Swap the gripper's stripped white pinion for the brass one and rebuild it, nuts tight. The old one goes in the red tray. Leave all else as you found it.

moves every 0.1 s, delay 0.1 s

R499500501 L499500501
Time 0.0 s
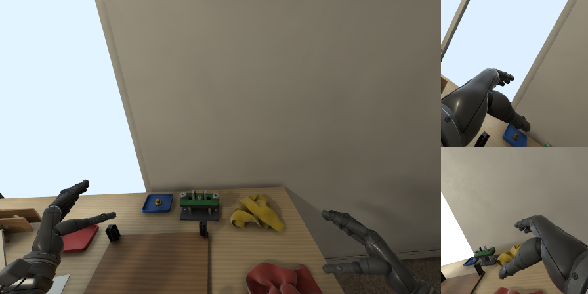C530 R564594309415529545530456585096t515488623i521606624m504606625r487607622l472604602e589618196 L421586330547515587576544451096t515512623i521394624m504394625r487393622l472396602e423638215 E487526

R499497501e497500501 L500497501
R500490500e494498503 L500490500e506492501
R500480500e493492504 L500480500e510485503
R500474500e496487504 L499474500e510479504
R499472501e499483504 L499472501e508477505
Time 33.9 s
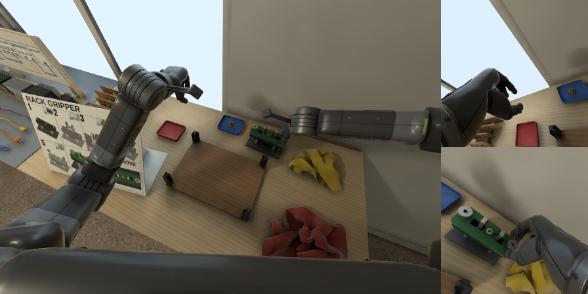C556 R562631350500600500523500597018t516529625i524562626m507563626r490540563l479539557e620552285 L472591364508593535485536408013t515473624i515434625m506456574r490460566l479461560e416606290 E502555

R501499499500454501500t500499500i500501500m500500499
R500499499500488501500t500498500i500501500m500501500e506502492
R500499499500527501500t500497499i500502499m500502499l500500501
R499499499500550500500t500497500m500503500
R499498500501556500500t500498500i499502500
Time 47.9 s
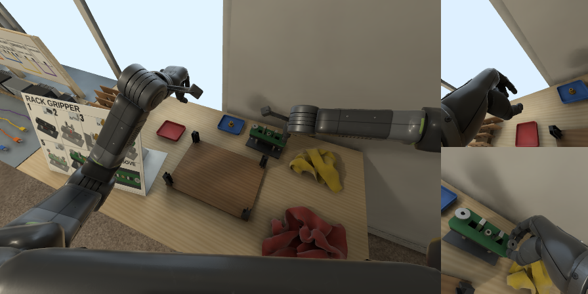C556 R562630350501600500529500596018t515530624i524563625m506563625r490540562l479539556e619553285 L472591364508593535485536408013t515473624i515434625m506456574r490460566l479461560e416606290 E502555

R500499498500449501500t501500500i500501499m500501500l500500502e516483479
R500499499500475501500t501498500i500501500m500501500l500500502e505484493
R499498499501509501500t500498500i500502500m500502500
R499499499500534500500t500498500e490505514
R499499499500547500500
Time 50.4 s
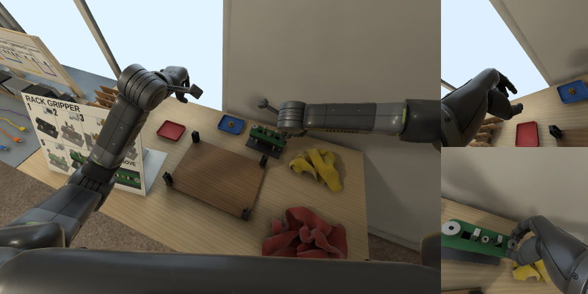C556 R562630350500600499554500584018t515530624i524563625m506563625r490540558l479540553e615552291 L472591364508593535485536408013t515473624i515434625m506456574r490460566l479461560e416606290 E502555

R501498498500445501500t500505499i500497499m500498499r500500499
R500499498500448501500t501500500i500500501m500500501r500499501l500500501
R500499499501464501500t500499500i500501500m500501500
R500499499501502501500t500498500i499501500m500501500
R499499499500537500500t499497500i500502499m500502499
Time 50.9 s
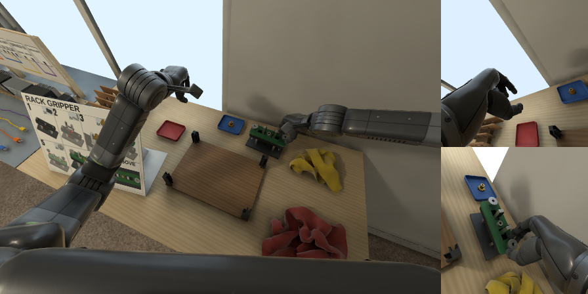C556 R562630350500600500479500598021t516529624i524566626m506564626r491540558l479540553e623549281 L472591364508593535485536408013t515473624i515434625m506456574r490460566l479461560e416606290 E502555

R499499500500554500500
R499498501501558500500
R499499500500558500500m500501500r500500502l500500501e466513535
R499499500500557499500l500500502
R499498500500557499500r500501504e460508533
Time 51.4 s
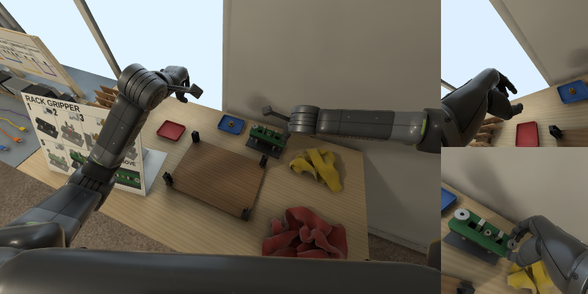C556 R562630350499600500564501577025t515527624i524567625m506566625r491540559l479540554e610556295 L472591364508593535485536408013t515473624i515434625m506456574r490460566l479461560e416606290 E502555

R499498499500557499500t500505500i500497500m500496500r499500506l500499506
R499498499500557499500i500496500e464511523
R499499498499541500500t500505500m500496500
R500499499499501500500t500499500i500496500m500501500
R501499499500464500500t501503499i499499499m500498499
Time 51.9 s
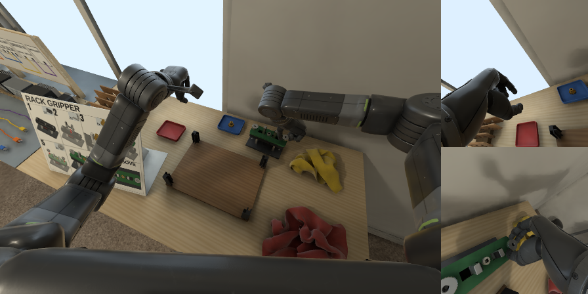C556 R562630350500600500600500506020t514529625i524565625m506564625r490540566l478539560e598560303 L472591364508593535486536408013t515473624i515434625m506456574r490460566l479461560e416606290 E502555

R501498499500447500500t501508498i499497499m500496499r500501498l501500498e531484481
R500498498500444500500t501513497i499497499m500494498r500500497
R500499499500444500500l501501497e535486472
R500499499501444500500t499511497i499495499m500494498r500500497l501501497
R501499499501444500500t498511497r500500497e532487467
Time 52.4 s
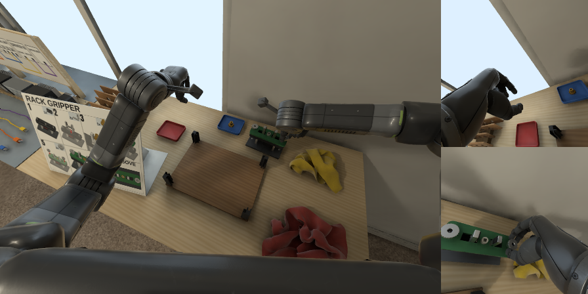C556 R562630350500600499557501582018t517531624i524564625m506564625r490540563l479539557e615554291 L472591364508593535485536408013t515473624i515434625m506456574r490460566l479461560e416606290 E502555

R501499499500444500500t499506498i500497499m500496498r500500499
R500499499500446500500t500501500i500499500m500499500r500500501l500499501
R500499499500456501500t500499500i500501500m500501500r500500502e512483484
R500498499501489501500t500498500i500502500m500502500l500500502e501489498
R500498500500521501500t500498500i500502500m500502500
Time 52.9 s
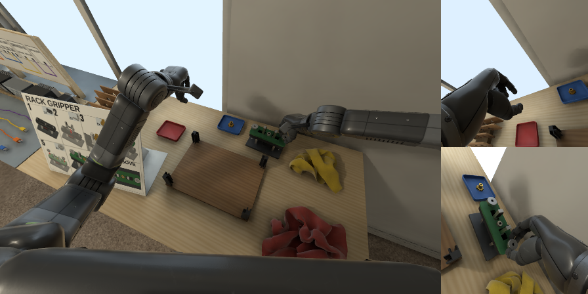C556 R562630350501600500476500597021t517529625i524565625m507565625r490540563l479539557e623547281 L472591364508593535485536408013t515473624i515434625m506456574r490460566l479461560e416606290 E502555

R499499500500541501500t500498500i500502500m500502500e487510517
R499499500500550500500
R499498500501554499500t500499500e472509532
R499499500500556499500t499499500r500500501
R499499500500556499500l500500501e462510534
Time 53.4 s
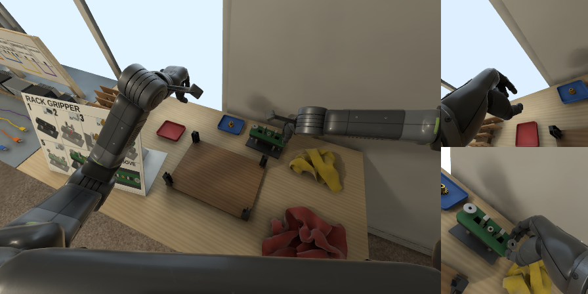C556 R563630350499600500549500587025t517527625i524567625m507567625r490540563l479540558e612552293 L472591364508593535485536408013t515473624i515434625m506456574r490460566l479461560e416606290 E502555

R499499499500557500500r500500501
R499498499500557499500t499505500i500495500m500495500r500500502l500499502
R499499499499556500500e466515521
R499499499499547500500t499501500i500495500m500494500
R500499499499526499500i500497500m500499500
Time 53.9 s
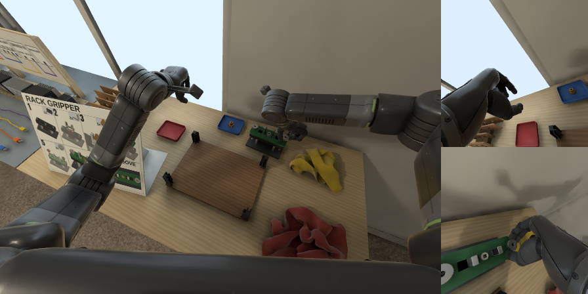C556 R562630350499600501600501508020t515529625i524563626m507564626r490540566l478539560e597559304 L472591364508593535486536408013t515473624i515434625m506456574r490460566l479461560e416606290 E502555

Rt500506498m499496498
R499499498500501500500t501511497i499497499m499495497r500501498l501501498
Rt502514496i499496498m499493497r500500497
Rt501513497i499495498l501501497
R500498499500497500500t501512497m500494498r500500497l501500497
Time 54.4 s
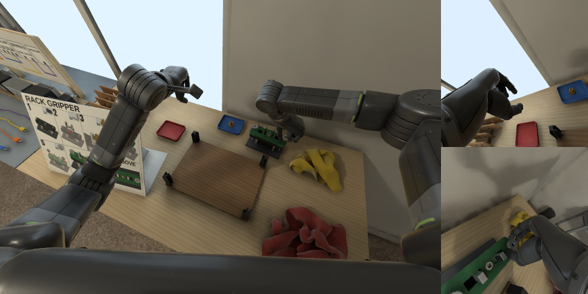C556 R562630350500600500600500494018t515530624i524563625m506563625r490540564l479540558e595560305 L472591364508593535485536408013t515473624i515434625m506456574r490460566l479461560e416606290 E502555

R500498499500480500500r500500497
R501498499500460500500r500500497l500500498e521487489
R501497499500448500500t500511497r500500497l500500498
R500497499500445500500
R500498500500444500500r500501497l500501498e535485474
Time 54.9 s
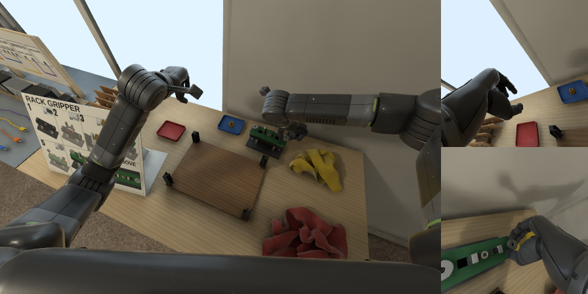C556 R562630350500600500588500547018t516530624i524563625m506563625r490540560l479540554e606555299 L472591364508593535485536408013t515473624i515434625m506456574r490460566l479461560e416606290 E502555

R500498499500443500500
R500498499501444501500e534487467
R500498499501444501500t499511497r500501499l500501498
R500498499500446501500
R500498499500448500500e517485478
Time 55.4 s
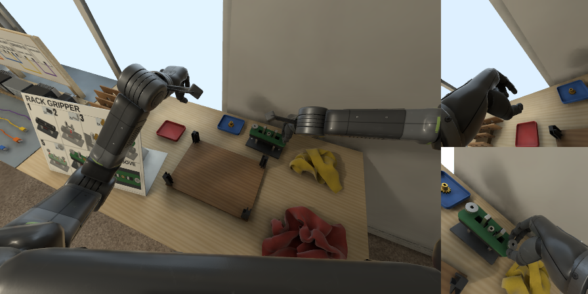C556 R562630350500600500510500599018t515530624i524563625m506563625r490541557l478541552e621549284 L472591364508593535485536408013t515473624i515434625m506456574r490460566l479461560e416606290 E502555

R500497500501463501500r499501499
R500495500501482501500
hold
Rt501508498i499496499m500494498r500501499
Rt501507498m500495498
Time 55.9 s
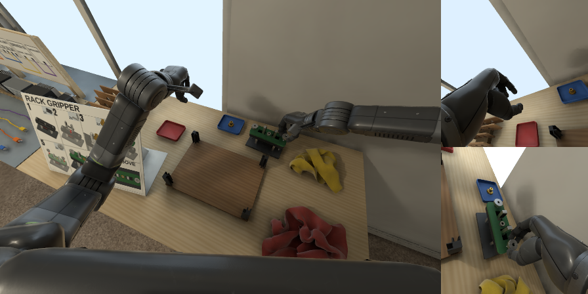C556 R562629350500600500468500595018t514531624i524563625m506564626r490542556l478541551e623544280 L472591364508593535485536408013t515473624i515434625m506456574r490460566l479461560e416606290 E502555

Rr500501500
hold
hold
hold
R499498499
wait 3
R499492498
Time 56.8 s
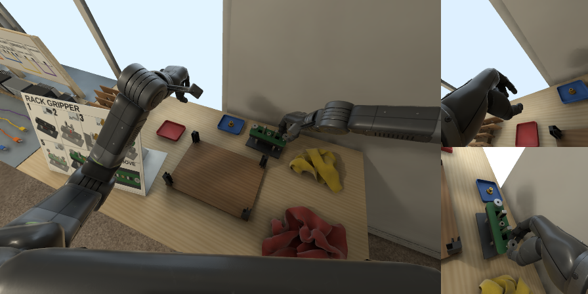C556 R562629350500600500468500595018t515530624i524562625m506563625r490543556l478541551e623544280 L472591364508593535485536408013t515473624i515434625m506456574r490460566l479461560e416606290 E502555

R498486496
R495486482
R492493465500501500500
R490501452
R489509448500501500500t501509498
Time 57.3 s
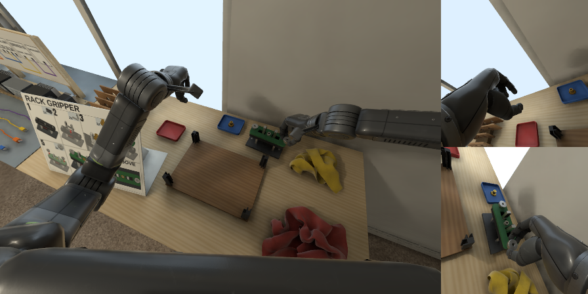C556 R560625338500600500469500595018t515530624i524562625m506563625r490543556l478541551e627545274 L472591364508593535485536408013t515473624i515434625m506456574r490460566l479461560e416606290 E502555

R489522452500501500500t501510498i499495499m500494498e506518488
R490534459500502500500t501512497i499494498e502521496
R492539467e499524500
R493539473e497525502
R496533483e496519504
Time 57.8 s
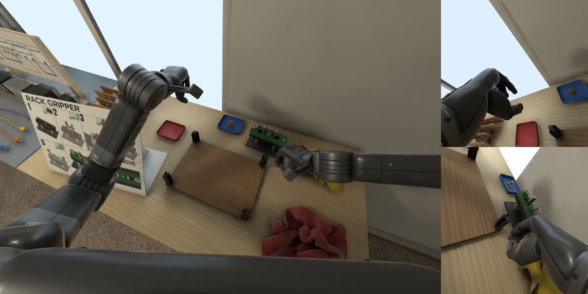C556 R556641319500600500471500596018t515530624i524562625m506563625r490543556l478541551e629556271 L472591364508593535485536408013t515473624i515434625m506456574r490460566l479461560e416606290 E502555

R498527492
R499517498
R499510499t501509498i499496499m500495498
Rt500503500i500499500m500498500
Rt500499500i500501500m500501500
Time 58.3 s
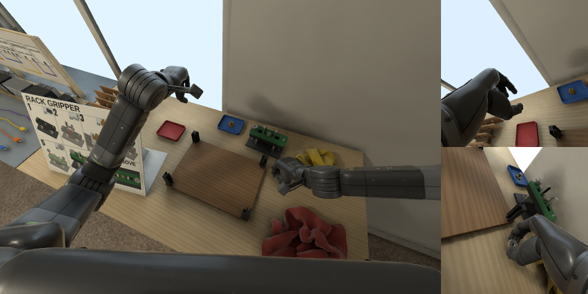C556 R555650317500600500471500596018t515529625i524562625m506563625r490543556l478541551e627561273 L472591364508593535485536408013t515473624i515434625m506456574r490460566l479461560e416606290 E502555

Rt500499500i500501500
Rt500498500i500502500m500502500
Rt500498500i500503500m500503500
Rt500495500i500506500m500506500r500499501l500499501
Rt500493500i500508500m500507500r500500503
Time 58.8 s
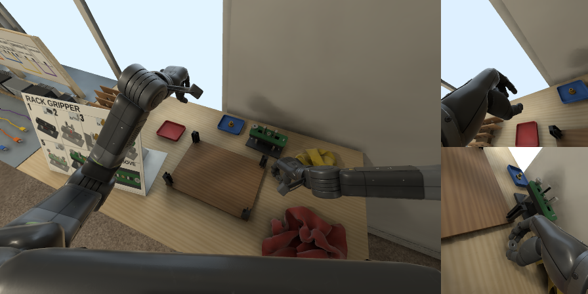C556 R555650317500600500471500596026t514526625i524566625m506567626r490543556l478541551e627561273 L472591364508593535485536408013t515473624i515434625m506456574r490460566l479461560e416606290 E502555

Rr500498506l500499504
Rr500499504
Rr500497504l501499506
Ri499501500r500499505
R499497500t501501500i499500500m500499500r500499503l501499504
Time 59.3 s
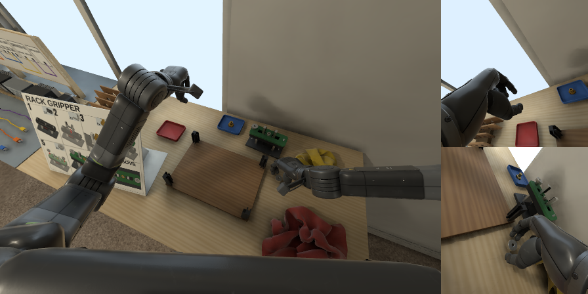C556 R555650317500600500471500596037t514520625i524573625m506573626r490540563l478539557e627561273 L472591364508593535485536408013t515473624i515434625m506456574r490460566l479461560e416606290 E502555

R499486501500502500500r500500502
R498474503501505501500i500499500r500500501
R494465511505515503500
R491461519508526504500e493500513
R488460525510533505500e485504526
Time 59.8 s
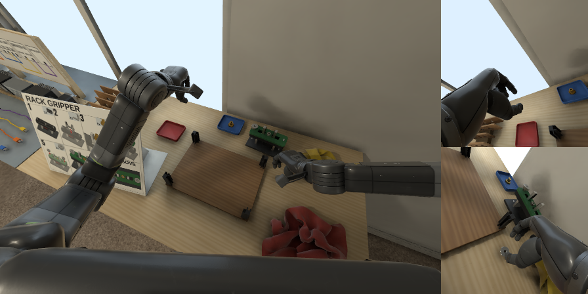C556 R553637322497600506490493599035t515521625i524572625m506572626r490540566l479539559e627559274 L472591364508593535485536408013t515473624i515434625m506456574r490460566l479461560e416606291 E502555

R487459527511535506500e477505534
R485461528512535506500e470507540
R485464530511535505500e462506544
R484473535505536504500
R482482540498536504500
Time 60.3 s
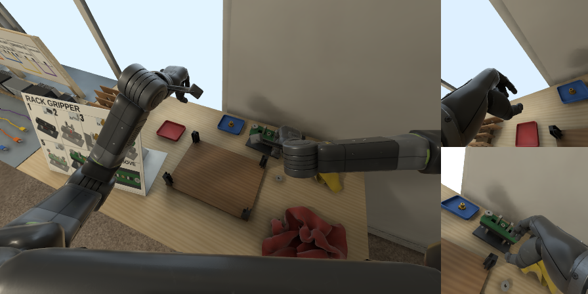C556 R547619338497597525550480584035t515521625i524572625m506572626r490540566l479539559e612562293 L472591364508593535485536408013t515473624i515434625m506456574r490460566l479461560e416606290 E502555

R479490545492536505500
R478496547490535505500e443499537
R479500547489535505500e440487534
R481501544489533504500e440479529
R486507532490526503500e449485520
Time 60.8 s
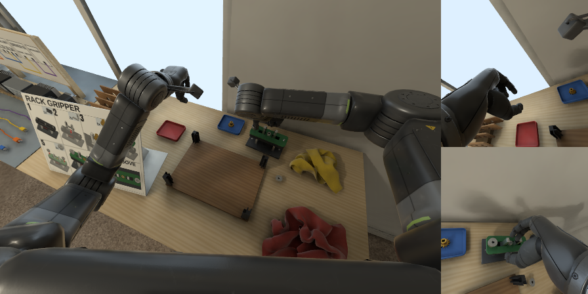C556 R537618360500600508591497541035t515521625i524572625m506572626r490540566l479539559e583560310 L472591364508593535486536408013t515473624i515434625m506456574r490460566l479461560e416606290 E502555

R492514520492518501500e461497512
R498512508495509500500
R501505501498503500500
hold
hold
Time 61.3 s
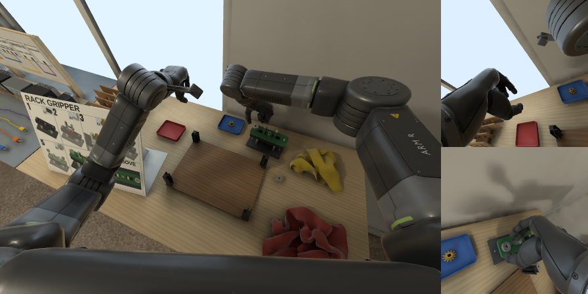C556 R535622365500600500597500526035t515521625i524572625m506572626r490540566l479539559e573559313 L472591364508593535486536408013t515473624i515434625m506456574r490460566l479461560e416606290 E502555

hold
hold
hold
R502499500
hold
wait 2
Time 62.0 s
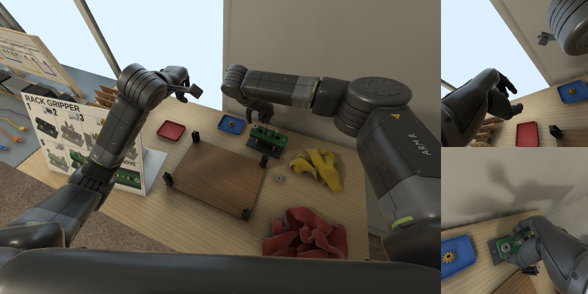C556 R535622365500600500597500526035t515521625i524572625m506572626r490540566l479539559e573559313 L472591364508593535486536408013t515473624i515434625m506456574r490460566l479461560e416606290 E502555

R501506498
R502513498
R502517498
R501515499500499500500
R500512499
R500508499t500504500i500497500m500496500
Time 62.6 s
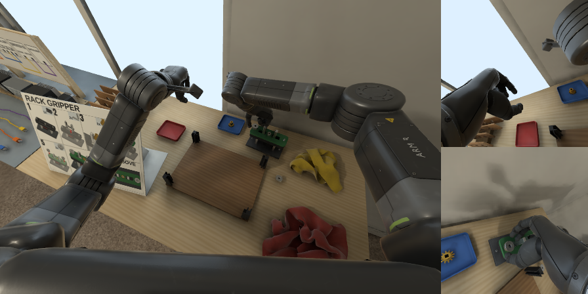C556 R536629365500600500596500526035t515521625i524572625m506572626r490540566l479539559e573563313 L472591364508593535486536408013t515473624i515434625m506456574r490460566l479461560e416606290 E502555

Rt500506500i500495500m500494500
Rt500506500m500494500
R500499499t500506500i500495500m500494500
Rt500503500i500495500m500494500
Rt500500499i500495500m500494499
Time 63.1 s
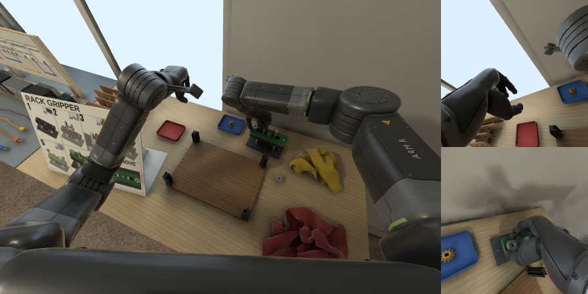C556 R535631365500600500596500527023t515527625i524566625m506564626r490540566l479539559e573564313 L472591364508593535486536408013t515473624i515434625m506456574r490460566l479461560e416606290 E502555

Ri500495500m500498499
Ri500495500
Rt500504499i500499499m500498499
Rt500509499i499499499m500496499r500500499l500500499
R499499498500497500500t501511498i499498499m500495499r500500497l501500497
R500499499500479500500
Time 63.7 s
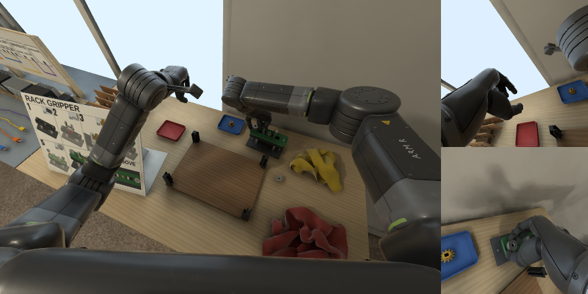C556 R535631365500600500596500528019t515528624i524563625m506562626r490540565l479539558e573564313 L472591364508593535486536408013t515473624i515434625m506456574r490460566l479461560e416606290 E502555

R501499499500458500500t500508498i500496499m500494498r500500497e532486494
R501499499501447500500i499495498r500500497l500500497
R501499499500444500500
R501499499500444500500t500509498r500500497e543486483
R500499499500444500500t500511498i500495499r500501497l500501498
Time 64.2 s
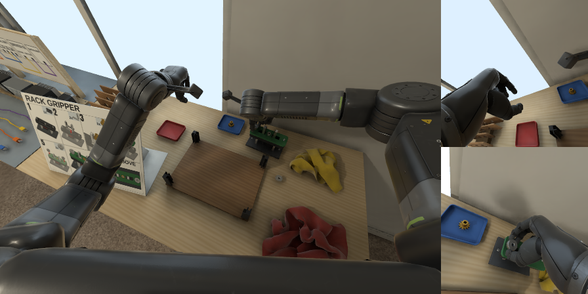C556 R536631365501600500542500591018t516528624i523563625m506561625r490540560l479539554e592557307 L472591364508593535485536408013t515473624i515434625m506456574r490460566l479461560e416606290 E502555

R500499498500445501500t500511497i500494499m500495498
R500499498500446501500t500508498i500495499m500496498e529487483
R500499498500454501500t500502499i499498499m500498499r500499501l500499501e518481489
R500499498500462501500t500498500i499500499m500499500
R499499498499467500500t500497500i499500499m500501500
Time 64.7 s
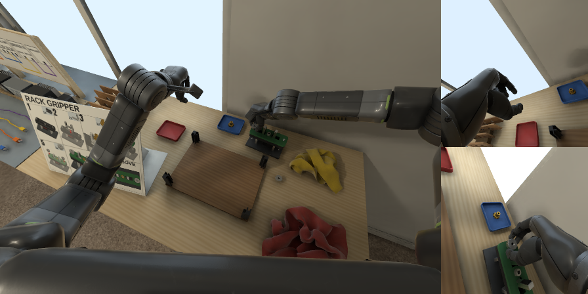C556 R536631365500600500459500591019t516529624i524565625m506562626r490540559l478539554e604549300 L472591364508593535485536408013t515473624i515434625m506456574r490460566l479461560e416606290 E502555

R499499498500482500500t500497500i500501500m500501500
R499499498500507501500t500497500i500501500m500502500e501511499
R500500498500526501500t500499500e503529497
R500499500500536500500m500501499
R500500500500545500500
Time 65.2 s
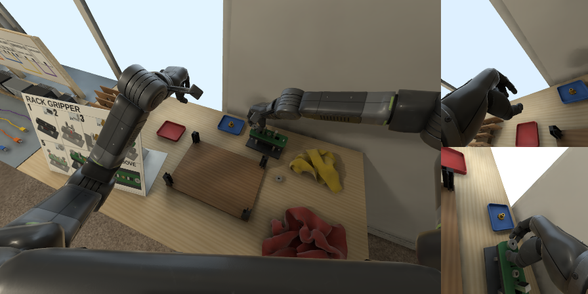C556 R536631364500600500470500595025t516526624i524567625m506565626r490539559l478539554e605555299 L472591364508593535485536408013t515473624i515434625m506456574r490460566l479461560e416606290 E502555

R499498501500553500500
R499499500500557500500i500499500
R500498500500557499500e459513521
R500499500500557499500i499500500m500503500r500500502l501500502
R499498500500557499500t499503500i500497500m500497500r500501507l501500506e451508519
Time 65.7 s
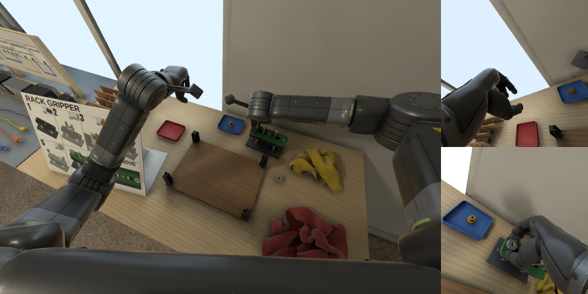C556 R536631365499600500559501581025t516526624i523566625m506565625r490539560l479539554e589563308 L472591364508593535486536408013t515473624i515434625m506456574r490460566l479461560e416606290 E502555

R499499499500558499500t499500500i500495500m500496500
R500498499500544499500
R500499498500505499500i500495500m500495500e494499502
R501499498500467499500t500503500i500499500m500499500
R501499498500448500500t501508499i500497499m500497499r500500498l500500498
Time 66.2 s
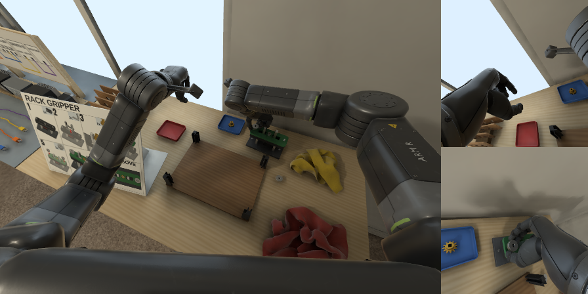C556 R536631365500600500583500556021t515526624i524562626m506561626r490540566l479539560e581564310 L473591364508593535486536408013t515473624i515434625m506456574r490460566l479461560e417606290 E502555

R500499498500445500500t501512498i499496498m500497498r500500497l500500497e544485485
R500499499500445500500i499494498m500496498l501500497
R500499499500444500500r500500497l501500497
R500499499500444501500i499493498r500500497e538487479
R501498499500446501500t500506499i499495499m500497499r500500499
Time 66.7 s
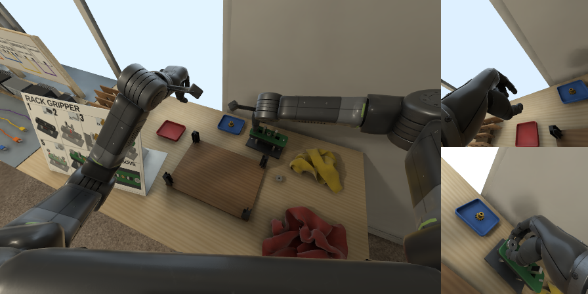C556 R535631365501600500500500600018t516529624i524563626m506561625r490540562l480539556e601557302 L472591364508593535485536408013t515473624i515434625m506456574r490460566l479461560e416606290 E502555

R501499498500453501500t500501500i500499500m500499500r500500501l500500501e517479490
R500499498500459500500t500499500i500501500m500501500r500500502
R500499499500471500500t500498500
R500499499500497501500t500497500i499501499m500501499
R500499499499521501500t500496500i499502500m500502500e499515500
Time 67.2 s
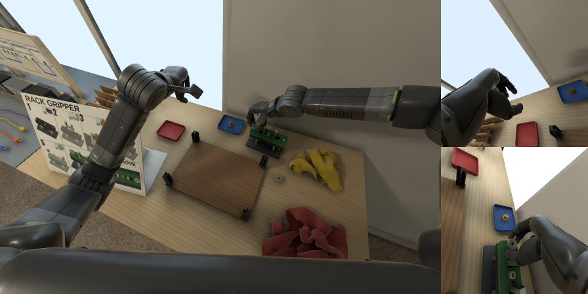C556 R536631364500600500447500585022t516528624i524566626m506563625r491540563l479539557e605550299 L472591364508593535485536408013t515473624i515434625m506456574r490460566l479461560e416606290 E502555

R500499499500534500500t500498500m500502500
R500499500500544500500i500501500
R499499500501551500500e476514515
R499499500501556500500m500502500r500500501l500500501
R499498501501557499500t499501500r500500502l500500502
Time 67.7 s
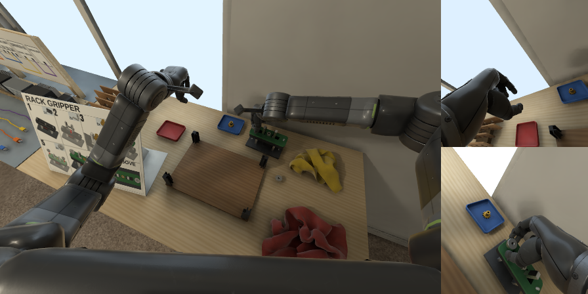C556 R536631365499600500520500598026t516526624i524567626m506566625r491540563l479539557e598559304 L472591364508593535485536408013t515473624i515434625m506456574r490460566l479461560e416606290 E502555

R499498500500557499500e455512520
R499499499499557500500t499503500i500496500m500497500r499500502l500500502
R500499500500556500500t500505500i500494500m500495500
R500500499499553499500t500501500i500494500m500495500e454513511
R500499498499535499500i500493500m500495500
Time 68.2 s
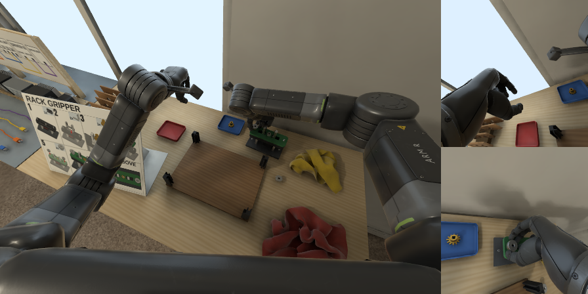C556 R536631365499600500592501538021t515527625i524563626m506563625r490540566l479539560e576566311 L472591364508593535486536408013t515473624i515434625m506456574r490460566l479461560e416606290 E502555

Rt501503499i500498499m500499499
Rt501508498i499496498m500498498r500500499l500500499
R500499498500500500500t501512497i499495498m500497498r500500497l500500497
Rt501513497i498493498m500495498l501500497
Rr500500497
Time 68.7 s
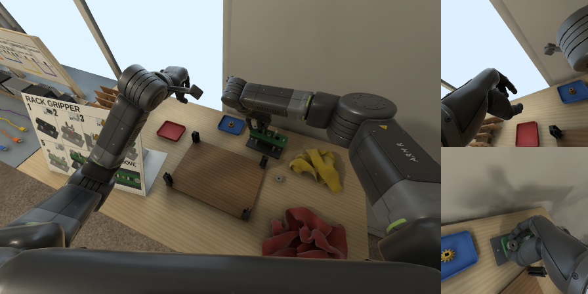C556 R535631365500600500596500526018t515529624i524562626m506562625r490540564l479539557e573567312 L472591364508593535486536408013t515473624i515434625m506456574r490460566l479461560e416606290 E502555

R501498499500488500500r500500497l501501497
R501498499500468500500
R501498499500452500500r500500497e538486492
R501498499500445500500r500501497l500500498
R501498498500444500500
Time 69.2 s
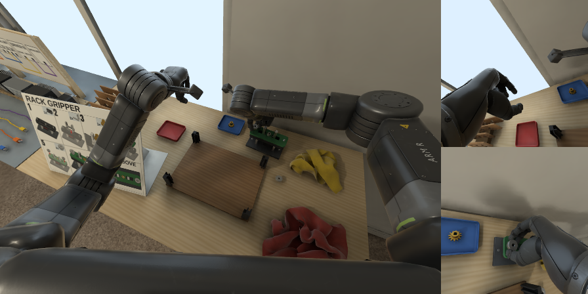C556 R535631365500600500567500574018t515529624i524562626m506562625r490540560l479540554e586562309 L472591364508593535485536408013t515473624i515434625m506456574r490460566l479461560e416606290 E502555

R501498498500444500500r500501497l500501498e544486481
R501498499500444500500
R501498498500444501500e534487481
R501498498500448501500t499505499i500496499m500498500e527484484
R501499498500455501500t500499500i500499500m500499500r500500501l500499501e514480492
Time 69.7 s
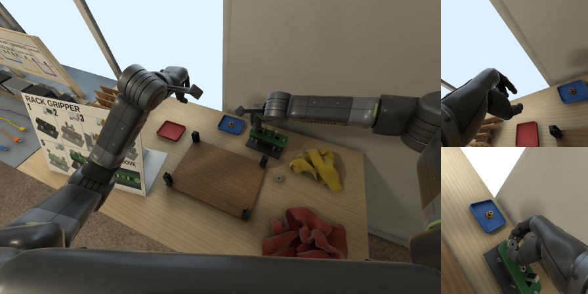C556 R535631364501600499477501597018t516530624i524564626m506562625r490541557l479541552e604555300 L472591364508593535485536408013t515473624i515434625m506456574r490460566l479461560e416606290 E502555

R500499499500460501500t500498500i499500500m500500499
R500499499t500497500i499501500m500501499
R500499499500505501500t500497500i499501499m500502499e501508499
R500499499500527500500t500497500i500502499m500503500
R500499499501539500500t500499500
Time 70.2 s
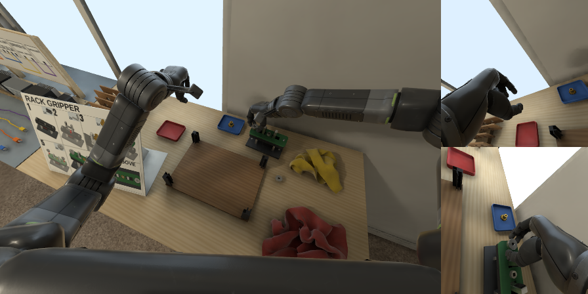C556 R536631364500600499460501592025t516526624i524567626m506565625r490541558l478540553e605554299 L472591364508593535485536408013t515473624i515434625m506456574r490460566l479461560e416606290 E502555

R499498500501548500500
R499498500501554500500e472513517
R499499501500556500500i500501500r500500502l500500502
R499499501500557499500t499500500m500501500l501498503
R499499499500557499500i500500499r500499506l501499505e454514519
